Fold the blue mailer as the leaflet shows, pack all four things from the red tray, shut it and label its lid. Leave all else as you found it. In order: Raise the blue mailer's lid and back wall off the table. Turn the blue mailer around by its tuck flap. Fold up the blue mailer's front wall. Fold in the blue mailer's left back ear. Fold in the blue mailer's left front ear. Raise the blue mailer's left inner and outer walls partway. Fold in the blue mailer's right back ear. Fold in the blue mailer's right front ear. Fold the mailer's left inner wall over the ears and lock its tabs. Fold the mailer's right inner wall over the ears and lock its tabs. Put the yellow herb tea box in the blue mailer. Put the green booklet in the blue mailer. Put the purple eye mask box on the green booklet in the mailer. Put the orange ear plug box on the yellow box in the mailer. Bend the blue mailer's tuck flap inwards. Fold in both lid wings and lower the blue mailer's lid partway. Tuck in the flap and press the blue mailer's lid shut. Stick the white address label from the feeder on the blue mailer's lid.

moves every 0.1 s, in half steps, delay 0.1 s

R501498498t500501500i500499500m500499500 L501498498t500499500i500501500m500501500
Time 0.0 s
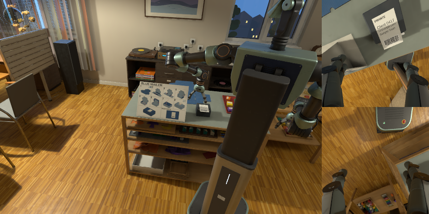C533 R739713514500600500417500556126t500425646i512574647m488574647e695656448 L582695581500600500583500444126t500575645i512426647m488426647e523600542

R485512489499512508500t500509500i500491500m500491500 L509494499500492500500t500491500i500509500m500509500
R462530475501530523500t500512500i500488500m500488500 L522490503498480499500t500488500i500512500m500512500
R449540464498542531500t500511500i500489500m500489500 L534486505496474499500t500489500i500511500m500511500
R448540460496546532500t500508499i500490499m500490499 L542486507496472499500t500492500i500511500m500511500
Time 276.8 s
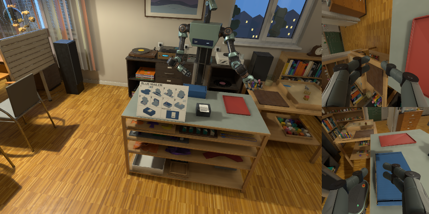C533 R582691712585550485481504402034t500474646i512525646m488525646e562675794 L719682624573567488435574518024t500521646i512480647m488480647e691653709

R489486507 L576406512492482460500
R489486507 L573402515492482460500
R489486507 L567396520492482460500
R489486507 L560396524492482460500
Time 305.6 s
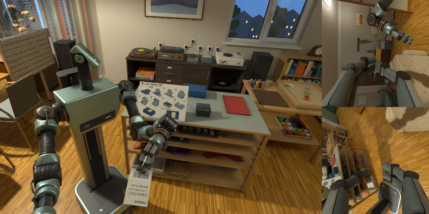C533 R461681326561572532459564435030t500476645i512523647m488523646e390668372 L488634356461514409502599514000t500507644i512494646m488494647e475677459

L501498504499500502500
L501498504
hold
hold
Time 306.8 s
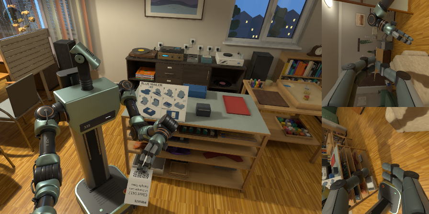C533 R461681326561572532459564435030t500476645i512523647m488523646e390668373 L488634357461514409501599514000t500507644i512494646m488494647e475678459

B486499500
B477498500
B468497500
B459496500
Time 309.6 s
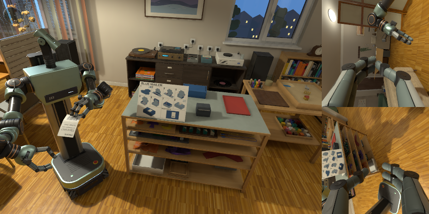C533 R373681406561572532459564435030t500476645i512523647m488523646e302669452 L401634437461514409501599514000t500507644i512494646m488494647e388678539

B485519499
B483522499
B481526499
B479530500
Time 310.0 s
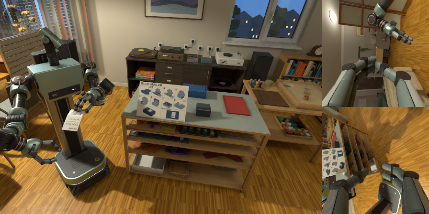C533 R374681415562572532459564435030t500476645i512523647m488523646e303668461 L402634446461514409502599514000t500507644i512494646m488494647e389678547

B477532500
B474535499
B472537499
B471540499
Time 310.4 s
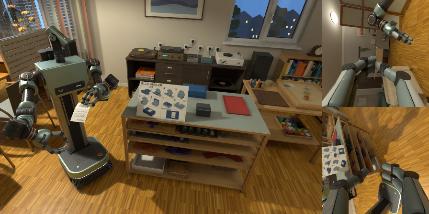C533 R378681436562572532459564435030t500476645i512523647m488523646e306669483 L405634466460514409502599514000t500507644i512494646m488494647e392678569

B469543499
B467546499
B465547499
B464550499
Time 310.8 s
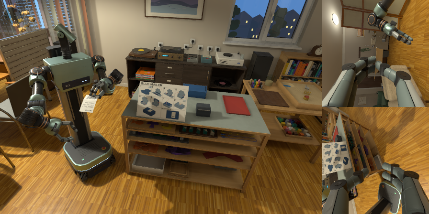C533 R382681459562572532459564435030t500476645i512523647m488523646e310668506 L409634490460513409502599514000t500507644i512494646m488494647e397678592

B462553498
B460554498
B459556499
B459556499
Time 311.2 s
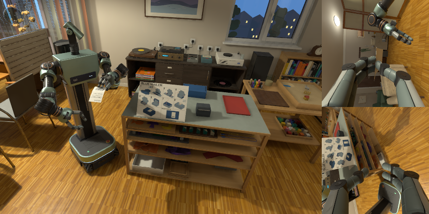C533 R385681483562572532458564436030t500476645i512523647m488523646e313668527 L413634514460514409502599514000t500507644i512494646m488494647e400678613

B457558499
B457558498
R499498502 Li500511495m500511495 B456561498
B457560498
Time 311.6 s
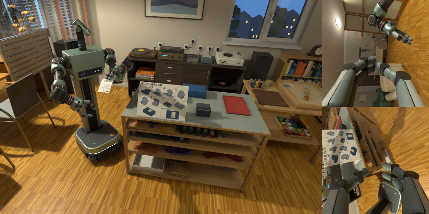C533 R390681514562572531458564436030t500476645i512523647m488523646e319668558 L418634544459514410502599514000t500507644i512494646m488494647e406678643

B455561499
B455561499
B455561499
B455561499
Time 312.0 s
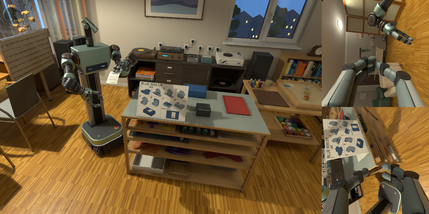C533 R396681546562572531458564436030t500476645i512523647m488523646e324668590 L424634576459513410502599514000t500507644i512494646m488494647e412678674

B455562498
B456561498
B456560499
B456560499
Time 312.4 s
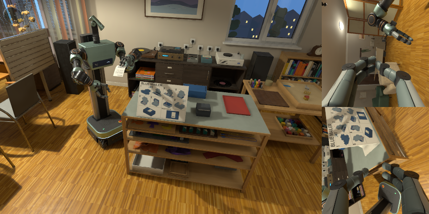C533 R401681578562572531458564436030t500476645i512523647m488523646e330668622 L429634608459513410502599514000t500507644i512494646m488494647e418678706

B457559498
B458558498
B459555499
B461553499
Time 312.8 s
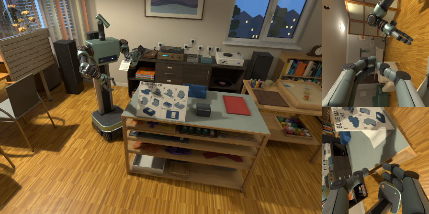C533 R407681608562572530457564436030t500476645i512523647m488523646e336668653 L435634638458513410502599514000t500507644i512494646m488494647e424678737

B462553499
B463551499
B464549499
B467545499
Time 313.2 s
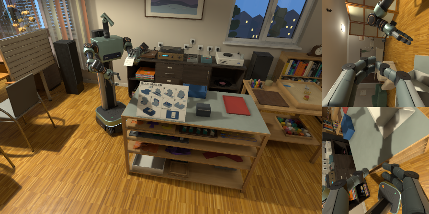C533 R412681635562572530457564436030t500476645i512523647m488523646e341668681 L440634665458514410502599514000t500507644i512494646m488494647e429678764

B468544499
B470540499
B472538499
B475535499
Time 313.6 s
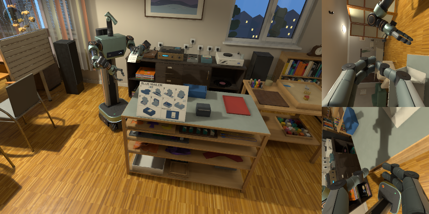C533 R416681658562572530457564436030t500476645i512523647m488523646e345668704 L444634687458513410502599514000t500507644i512494646m488494647e434678787

B476534499
B478530499
B480527499
B482524499
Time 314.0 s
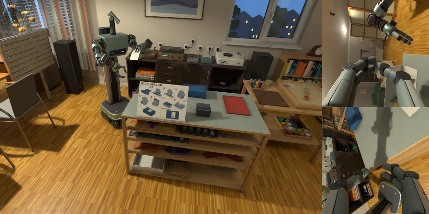C533 R419681674563572530457564437030t500476645i512523647m488523646e349668721 L447634704457513411502599514000t500507644i512494646m488494647e438678805

B485521500
B487517500
B490513500
B492510500
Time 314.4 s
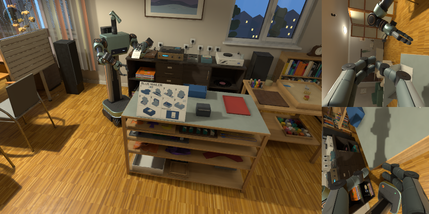C533 R421681685563572530456564437030t500476645i512523647m488523646e351668734 L449634715457513411502599514000t500507644i512494646m488494647e440678817

B495507500
hold
B501503499
B506506499
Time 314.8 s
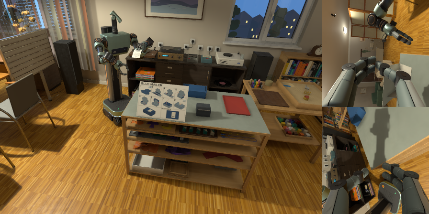C533 R421681688563572530457564437030t500476645i512523647m488523646e352668737 L450634717457513411502599514000t500507644i512494646m488494647e441678820

B513512500
B519517500
B525523499
B531529499
